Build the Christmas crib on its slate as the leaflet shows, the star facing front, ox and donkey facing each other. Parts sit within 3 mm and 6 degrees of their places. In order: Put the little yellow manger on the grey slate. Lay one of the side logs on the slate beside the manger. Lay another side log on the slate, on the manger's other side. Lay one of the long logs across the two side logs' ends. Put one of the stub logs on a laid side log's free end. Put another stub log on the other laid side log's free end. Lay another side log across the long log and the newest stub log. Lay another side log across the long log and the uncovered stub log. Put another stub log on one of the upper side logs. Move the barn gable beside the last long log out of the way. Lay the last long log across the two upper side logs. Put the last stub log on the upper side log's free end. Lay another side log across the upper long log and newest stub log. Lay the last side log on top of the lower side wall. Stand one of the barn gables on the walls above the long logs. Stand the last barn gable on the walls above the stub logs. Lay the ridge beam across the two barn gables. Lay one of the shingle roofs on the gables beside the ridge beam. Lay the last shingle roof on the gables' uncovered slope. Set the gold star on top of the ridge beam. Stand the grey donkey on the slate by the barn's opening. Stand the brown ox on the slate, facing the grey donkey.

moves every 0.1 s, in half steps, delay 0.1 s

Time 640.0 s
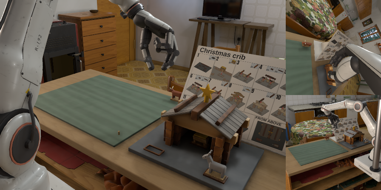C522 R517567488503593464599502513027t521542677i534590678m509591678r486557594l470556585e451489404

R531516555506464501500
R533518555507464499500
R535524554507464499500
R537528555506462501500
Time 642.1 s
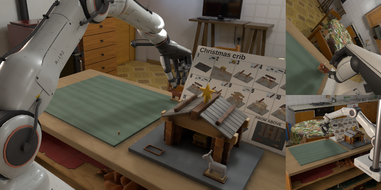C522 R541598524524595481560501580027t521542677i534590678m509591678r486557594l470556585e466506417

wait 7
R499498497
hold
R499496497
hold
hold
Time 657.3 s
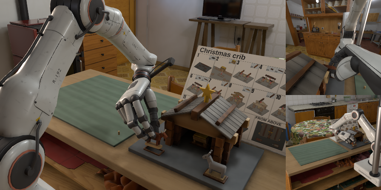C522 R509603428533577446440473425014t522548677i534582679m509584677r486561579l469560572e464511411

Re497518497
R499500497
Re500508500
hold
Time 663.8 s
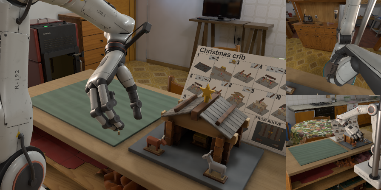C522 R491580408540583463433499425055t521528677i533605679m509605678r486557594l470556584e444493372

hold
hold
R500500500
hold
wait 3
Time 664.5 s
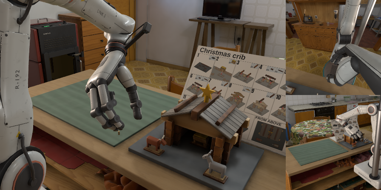C522 R491580409540583462433499425055t521528677i533605679m509605678r486557594l470556584e444493373

hold
hold
hold
hold
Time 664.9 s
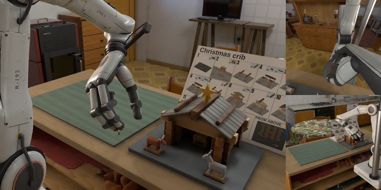C522 R491580409540583463433499425055t521528677i533605679m509605678r486557594l470556584e444493373

hold
hold
hold
hold
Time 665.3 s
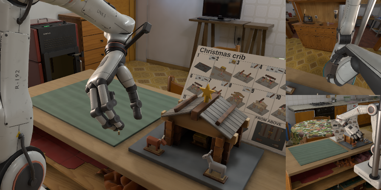C522 R491580409540583463433499425055t521528677i533605679m509605678r486557594l470556584e444493373

done
